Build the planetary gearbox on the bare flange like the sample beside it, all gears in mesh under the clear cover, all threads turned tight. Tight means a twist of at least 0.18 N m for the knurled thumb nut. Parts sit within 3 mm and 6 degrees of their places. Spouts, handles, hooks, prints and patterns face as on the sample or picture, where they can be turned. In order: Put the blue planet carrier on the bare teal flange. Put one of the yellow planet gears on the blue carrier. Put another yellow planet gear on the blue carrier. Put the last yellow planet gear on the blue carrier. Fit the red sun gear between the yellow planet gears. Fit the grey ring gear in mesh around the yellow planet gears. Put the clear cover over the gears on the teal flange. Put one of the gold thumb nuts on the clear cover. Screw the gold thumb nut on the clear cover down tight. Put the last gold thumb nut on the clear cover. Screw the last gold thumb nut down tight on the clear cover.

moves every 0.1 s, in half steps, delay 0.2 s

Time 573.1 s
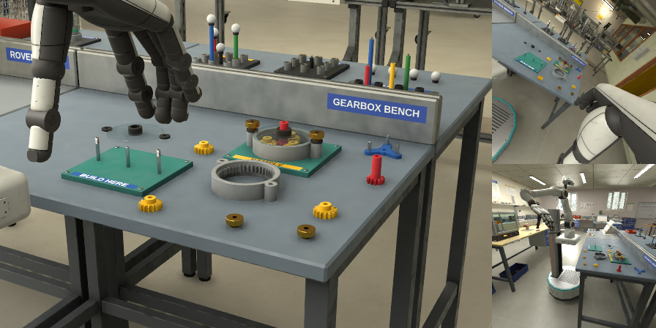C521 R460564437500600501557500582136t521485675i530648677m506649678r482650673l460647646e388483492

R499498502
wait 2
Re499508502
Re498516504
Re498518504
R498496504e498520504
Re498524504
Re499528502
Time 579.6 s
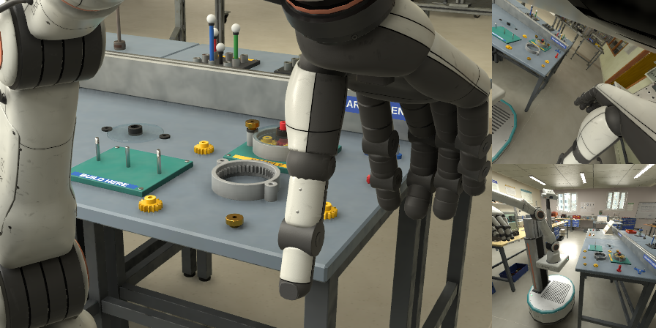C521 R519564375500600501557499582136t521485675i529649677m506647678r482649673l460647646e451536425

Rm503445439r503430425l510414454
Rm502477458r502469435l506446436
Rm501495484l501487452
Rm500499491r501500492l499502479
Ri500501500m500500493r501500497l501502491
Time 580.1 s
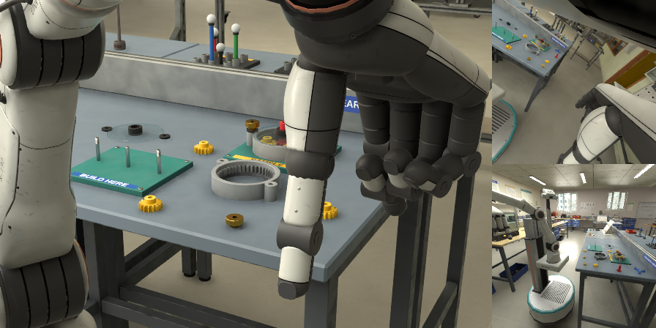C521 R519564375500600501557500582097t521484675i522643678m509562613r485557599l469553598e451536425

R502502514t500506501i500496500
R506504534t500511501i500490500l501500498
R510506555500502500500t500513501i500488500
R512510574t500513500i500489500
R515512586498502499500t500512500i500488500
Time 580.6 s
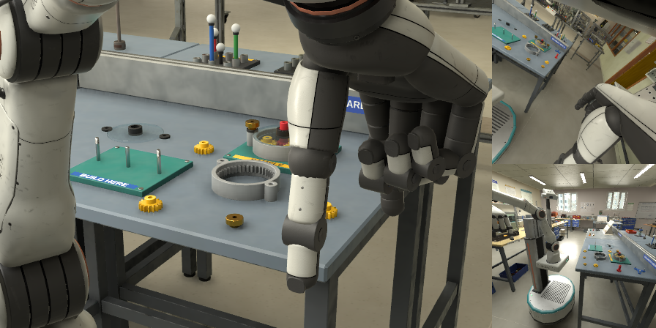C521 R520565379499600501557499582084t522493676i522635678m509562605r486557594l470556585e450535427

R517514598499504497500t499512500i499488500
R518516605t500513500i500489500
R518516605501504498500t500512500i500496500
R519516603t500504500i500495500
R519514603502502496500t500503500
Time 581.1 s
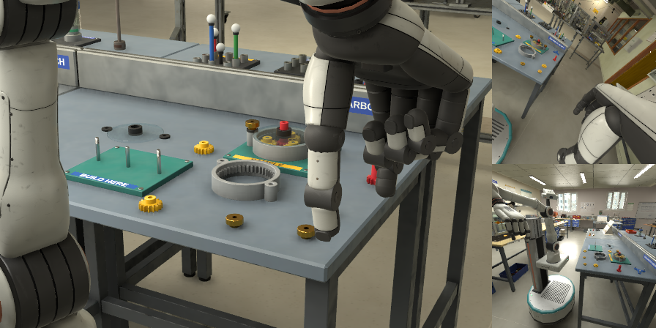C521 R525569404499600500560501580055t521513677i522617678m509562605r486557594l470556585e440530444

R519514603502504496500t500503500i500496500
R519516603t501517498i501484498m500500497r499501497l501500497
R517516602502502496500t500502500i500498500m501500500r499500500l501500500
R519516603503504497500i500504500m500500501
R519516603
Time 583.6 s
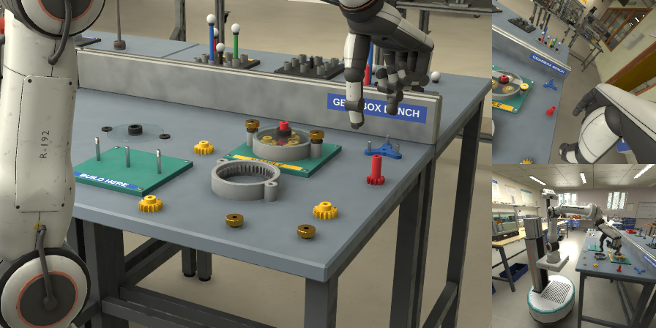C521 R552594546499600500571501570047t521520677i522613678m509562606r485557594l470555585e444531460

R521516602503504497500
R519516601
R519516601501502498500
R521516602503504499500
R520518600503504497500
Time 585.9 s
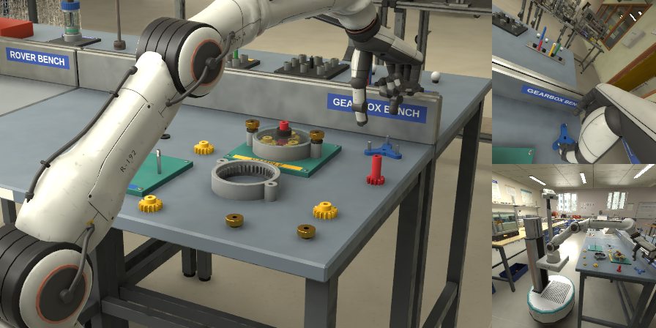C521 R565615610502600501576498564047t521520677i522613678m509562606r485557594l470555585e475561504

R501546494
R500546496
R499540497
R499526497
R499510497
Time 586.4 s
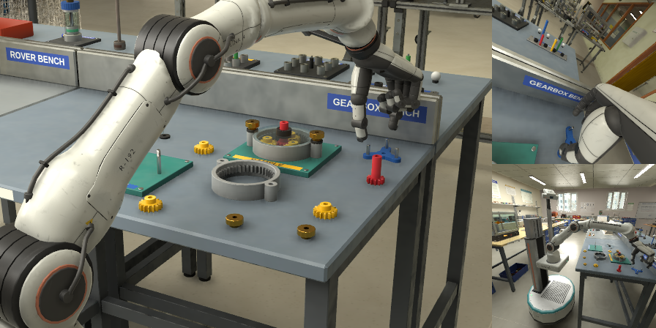C521 R565624609501600501576498564047t521520677i522613678m509562606r485557594l470555585e475560504

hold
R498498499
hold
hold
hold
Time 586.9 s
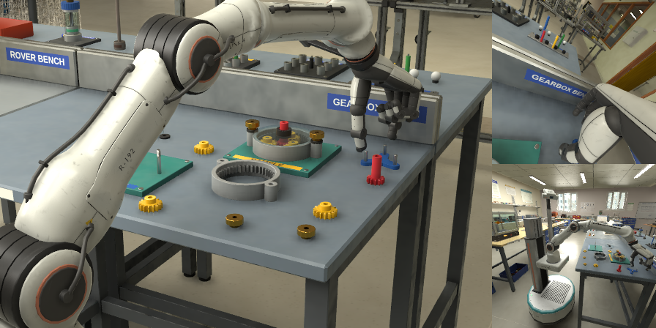C521 R565628609501600501576498564047t521520677i522613678m509562606r485557594l470555585e475560503

R501478498
R500456496
R497434488
R493428477
R488446455
R485478438499498502500
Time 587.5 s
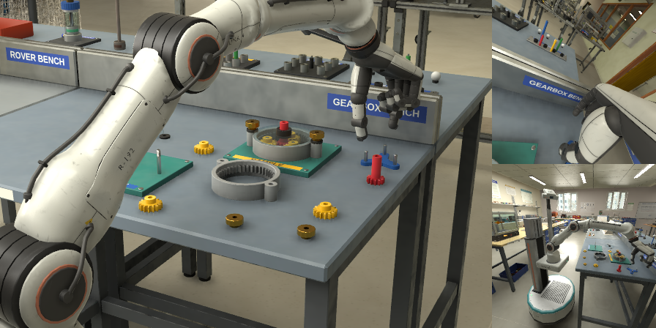C521 R565620608502600501577498564047t521520677i522613678m509562606r485557594l470555585e474559503

R485498442
R490506460
R494506480
hold
hold
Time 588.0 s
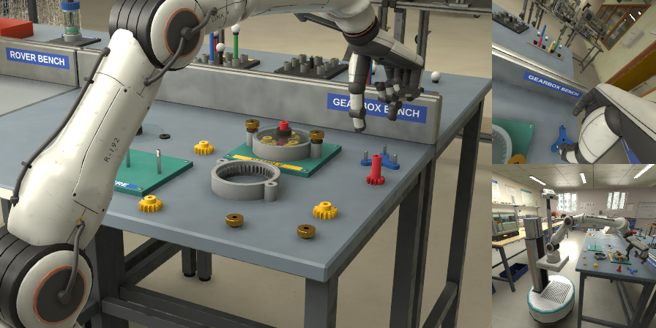C521 R561614596501600501576498565047t521520677i522613678m509562606r485557594l470555585e469548493

hold
hold
hold
R498498499
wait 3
R498516499
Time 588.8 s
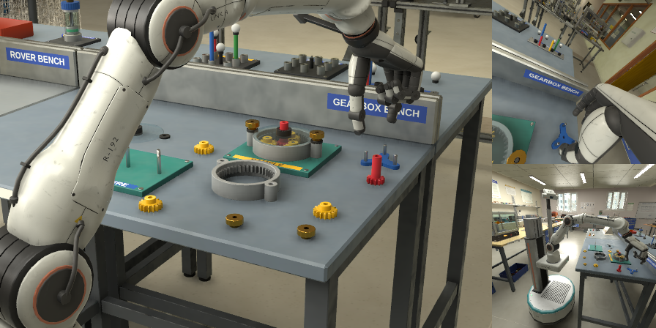C521 R561614595501600501576499565047t521520677i522613678m509562606r485557594l470555585e469548492

R497536497500498500500
R497550497
R499550497501498498500
R499542497
R498528499
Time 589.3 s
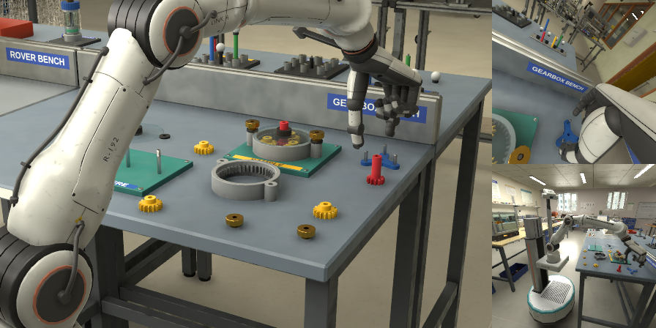C521 R561623595501600500575499566047t521520677i522613678m509562606r485557594l470555585e469548492

R500512500
hold
R499498497
hold
Rt500505500i500497500
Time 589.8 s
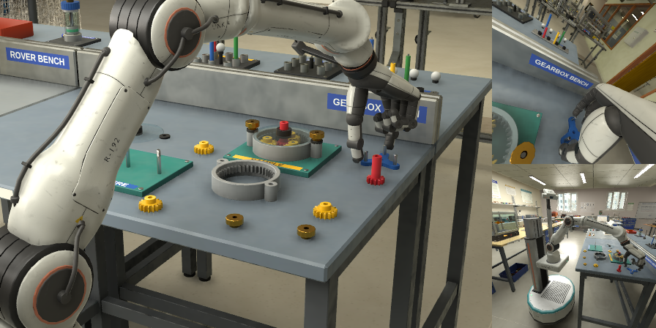C521 R561628595501600501575499566047t521520677i522613678m509562606r485557594l470555585e469548493

Rt500507500i500495500
hold
Rt500505500i500495500
Rt500504500i500495500
Rt500503500i500497500
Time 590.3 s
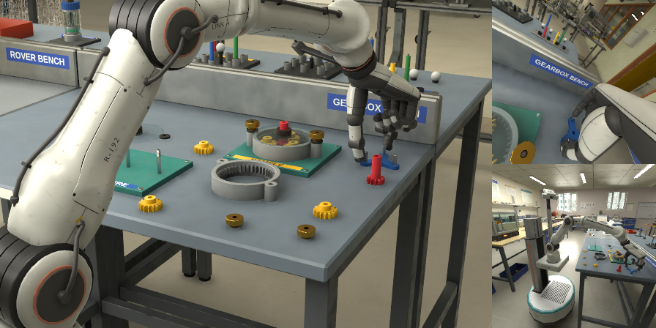C521 R561628595501600501575498566038t521526677i522608678m509562606r485557594l470555585e469548493

Rt501511498i501490498m500500496r500501497l500500497
Rt502519497i502482497m500499495r500500496l501500496
Rt502521496i502480496r500500496
Rt502522496i502478496m500500495r500500496l501501496
Rt501522496m500500495r500500496
Rr500501496l501501497
Rm501500496r500501496l500501497
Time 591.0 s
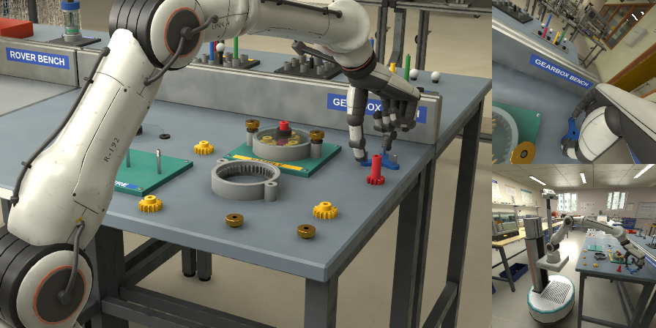C521 R561628595501600501575498566034t522528676i522607678m509561600r486557589l470556580e469548493

R499496497m501500496r500501496l500501497
R499484497
R498468499m500501496r500501496l500501497
R496448498
R490434498500502500500
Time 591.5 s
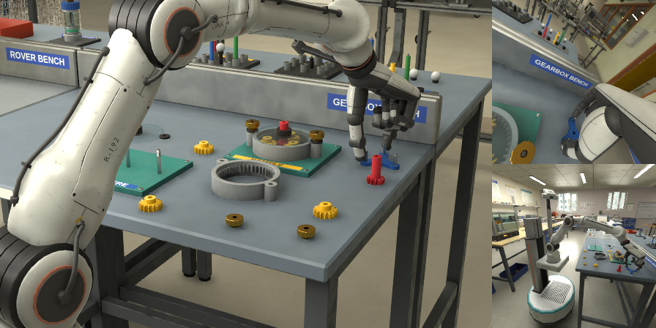C521 R561627595501600501575498566035t521528677i522606678m510561593r486558583l469558575e469548492

R468428494m500502498r499502499l500501499
R440430492500502500500
R416448490500504500500
R402470488500504500500r500502499
R398488488499504502500
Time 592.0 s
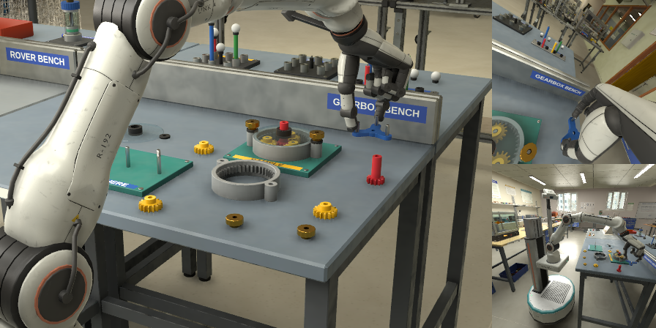C521 R552610594502600501576498565036t521528677i522606678m509564589r485560580l469559573e460541487

R396496487499504502500
R396500487499504502500
R394500486
R396500487497504501500
R398500488497504503500
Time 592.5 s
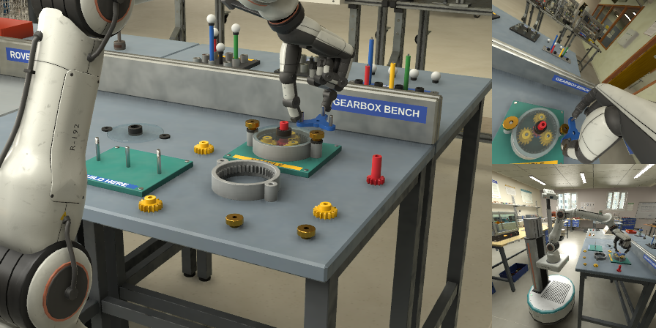C521 R526607592502600502579497562036t521528677i522606678m509564589r486561579l469560572e448535477

R395500489498504504500
R396500487
R396500487499502502500
R396500487498504504500
R396500487498504504500
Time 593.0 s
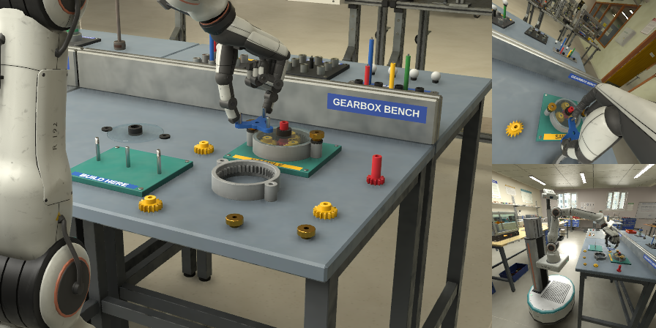C521 R498607589502600502581497559036t521528677i522606678m509564589r486561579l469560572e437531466

R396502487
R396500487499504502500
R398500488
R395502489497504503500
R398506488
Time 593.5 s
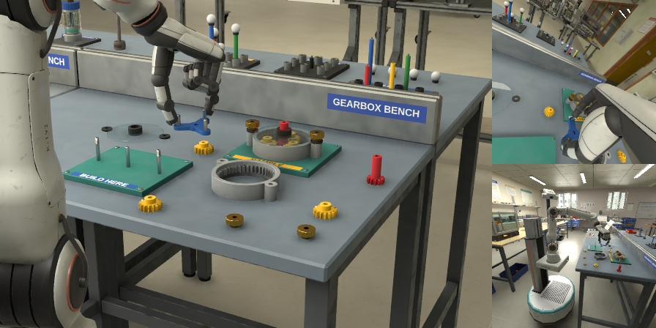C521 R466607585503600502583497555036t521528677i522606678m509564589r486561579l469560572e432530458

R410510489498502504500
R427514491
R450522494498502504500
R470524497
R487516499
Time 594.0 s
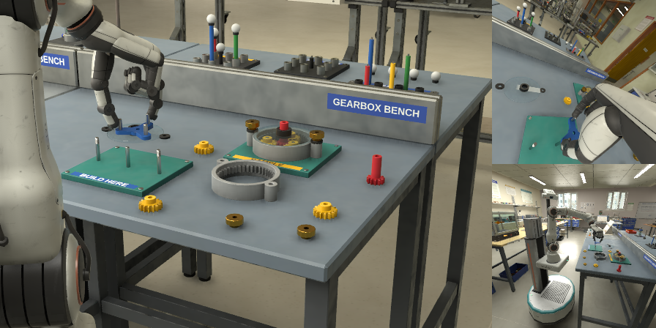C521 R444608583502600502585497553036t521528677i522606678m509564589r486561579l469560572e431530458

hold
hold
hold
hold
hold
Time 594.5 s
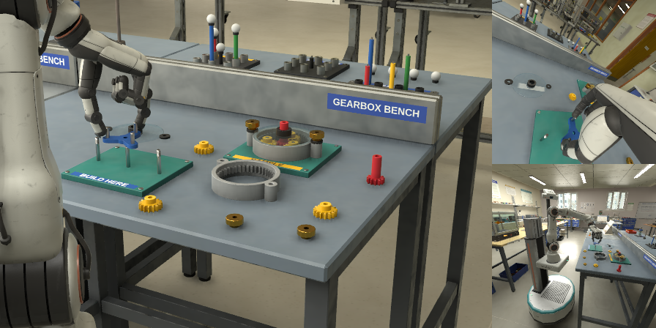C521 R439612583501600501585498552036t521528677i522606678m509564589r486561579l469560572e431530459

R503498497
hold
hold
Rt503522496
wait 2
R501502498501500498500
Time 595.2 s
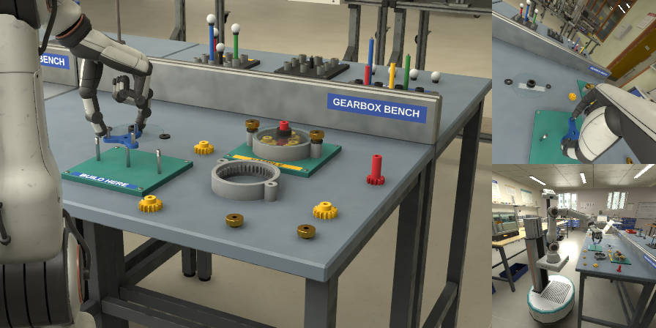C521 R440612583501600501585499552036t521528677i522606678m509564589r486561579l469560572e431530459

R501506498499500497500
R501508498499502497500
R503508499
R503510499
R503510499
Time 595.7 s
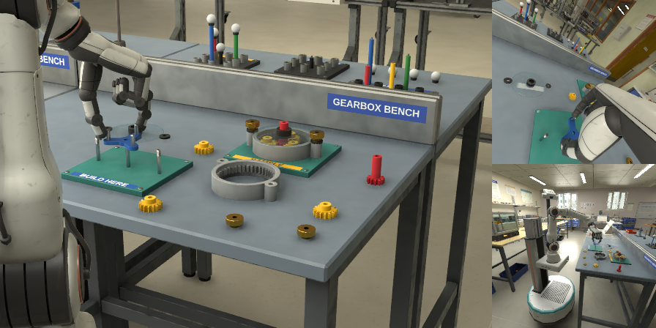C521 R440614583503600501586497552036t522528677i522606678m509564589r486561579l469560572e431530460

R501508498
R501508498
R501510498
R501510498
R501508498
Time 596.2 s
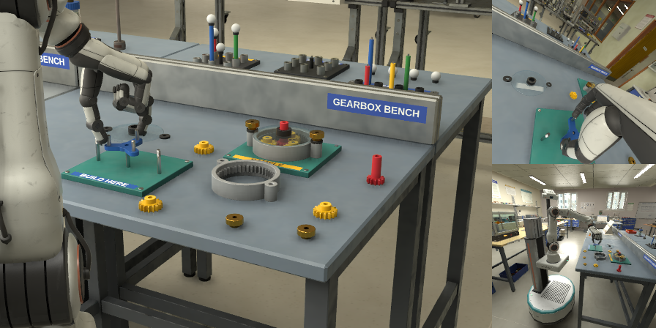C521 R440616583503600501586497552036t522528677i522606678m509564589r486561579l469560572e431530461

R501508498
R501508498t501522496
R501508498
R501508498
R501508498
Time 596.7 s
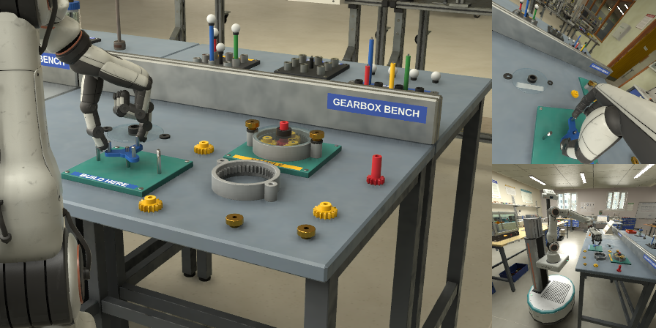C521 R440619583503600501586497552036t522528677i522606678m509564589r486561579l469560572e430530462

R502510496
R502510496
R501508498
R501508498
R501508498
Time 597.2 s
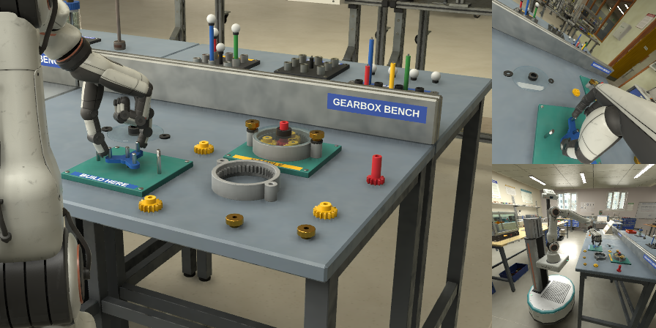C521 R440622583503600501585497552036t522528677i522606678m509564589r486561579l469560572e430530462

R501508498
R501508498
R501508498
R501506498
hold
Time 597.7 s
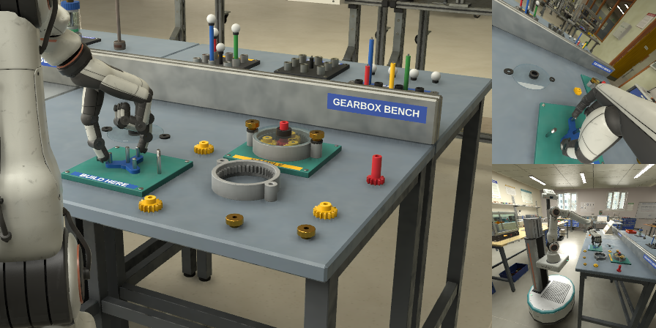C521 R440625583503600501585497552036t522528677i522606678m509564589r486561579l469560572e430530463

hold
R502502496t501511499i501489499
Rt501500500i500500501
R502500496t500499500i500501500
R502498496t500498500i500501500
R501486498i500501499
R501472498t500497500i500502500
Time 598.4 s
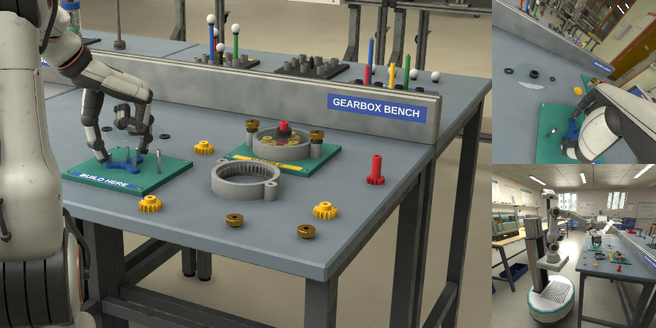C521 R440625583503600501585497552038t522527677i522608678m509564589r486561579l469560572e430530463

R501452498t500492500i500506500m500498506r500497504l501497503
R503436499t499493500m500497510r500496505l500498504
R501436498t499496500i499502500m499498512r500498509l501497508
R501446498m499500509r500499506l501500505
R501468498i500499500m500501506l501500503
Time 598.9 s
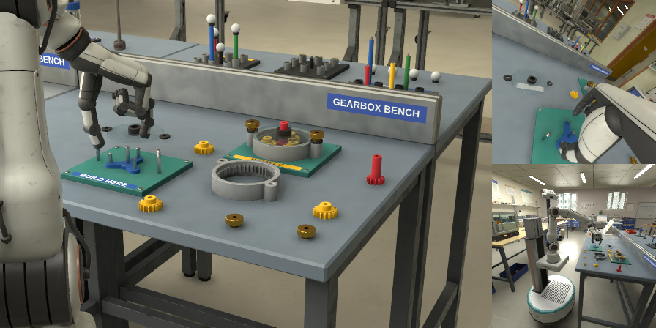C521 R440616583503600501586497552047t522520677i522614678m509562594r486558583l469557575e431530460

Rr500500503l501500502
Rm500500502r500500503l500500502
Rr500500503l500500502
Rr500500502l500500502
Rt500496501i499505501
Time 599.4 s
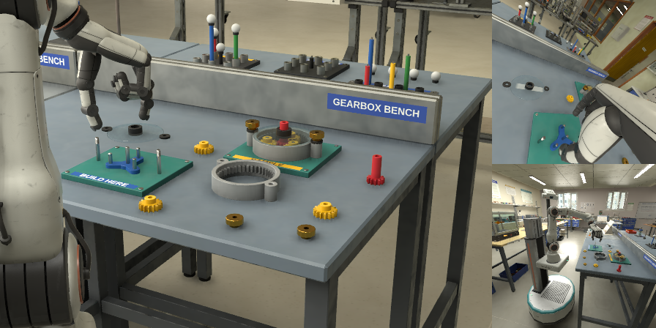C521 R440608583503600501586497552048t521519677i522614678m509562604r486557591l469556582e431530459

Rt500486502i499517502r500500501
Rt500475500i500525500r500500501
Rt501473498i501523498l501499501
Rt501480497i501517497r500500501
Rt500490498
